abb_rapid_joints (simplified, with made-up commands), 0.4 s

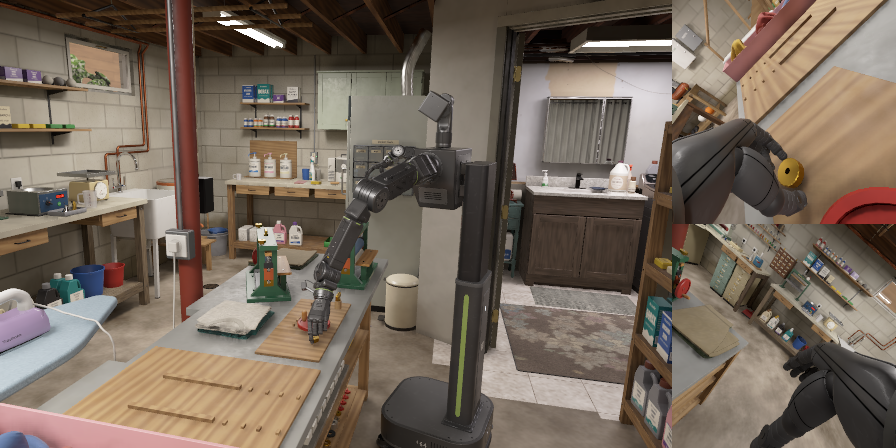R joints 82 82 -77 90 105 -51 -16, 543 -436 387, 14 13 -98, 93 32 17, 80, tips 13 -7 104, 17 86 105, 3 85 105, -11 86 102, -23 85 87. L joints 57 77 -132 59 62 -30 131, 213 729 25, 0 0 -100, 25 -97 0, 26, tips 12 -13 104, 12 -66 106, 5 -37 62, -9 -34 56, -18 -33 50. Torso joints 858. Base. Camera -488 1894 667, 47 -86 -20, -88 -48 2
T_ROB_R: MoveAbsJ [82.5,82.3,-76.8,89.8,104.6,-50.8,-15.5], v10, fine, tool0;
T_ROB_R: g_MoveTo 80.2;
T_ROB_R: Set_thumb [12.6,-7.1,104.3];
T_ROB_R: Set_index [17.4,86.1,105.0];
T_ROB_R: Set_middle [3.3,85.3,105.2];
T_ROB_R: Set_ring [-11.0,86.4,102.0];
T_ROB_R: Set_little [-23.4,84.9,87.0];
T_ROB_L: MoveAbsJ [56.5,76.6,-132.2,59.4,62.4,-29.8,131.3], v10, fine, tool0;
T_ROB_L: g_MoveTo 25.9;
T_ROB_L: Set_thumb [12.3,-12.8,104.4];
T_ROB_L: Set_index [12.3,-65.8,105.5];
T_ROB_L: Set_middle [5.0,-36.8,62.2];
T_ROB_L: Set_ring [-8.5,-34.0,55.5];
T_ROB_L: Set_little [-18.3,-33.2,49.7];
Set_torso [857.6];
Set_base [0.0,0.0,0.0];

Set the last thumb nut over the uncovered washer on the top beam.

T_ROB_R: g_MoveTo 80.6;
T_ROB_R: Set_thumb [12.7,-7.7,104.4];
T_ROB_R: Set_middle [3.3,85.8,105.1];
T_ROB_R: Set_ring [-11.0,86.6,102.0];
T_ROB_L: MoveAbsJ [56.3,76.4,-132.2,59.0,62.7,-29.7,131.1], v10, fine, tool0;
T_ROB_L: g_MoveTo 20.9;
T_ROB_L: Set_thumb [12.3,-17.8,104.4];
T_ROB_L: Set_index [12.3,-59.8,105.5];
T_ROB_L: Set_middle [4.7,-37.2,61.5];
T_ROB_L: Set_ring [-8.5,-34.0,55.7];
T_ROB_L: Set_little [-18.2,-33.3,49.8];
Set_base [-0.1,0.0,0.0];
